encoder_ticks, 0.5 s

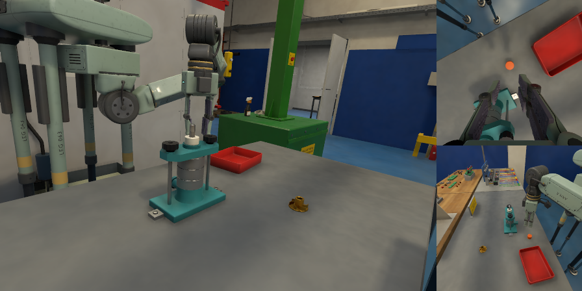R joints -64 106 59 125 59 104 151, 553 -17 138, 1 0 -100, 65 76 0, 36. Torso joints 605. Base. Camera 899 -559 273, -44 86 -27, 88 47 7
1317,3251,2722,3473,2718,3232,3767,36,605,0,0,2048

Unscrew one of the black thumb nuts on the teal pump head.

1486,3326,2752,3268,2719,3272,3853,36,604,0,0,2048
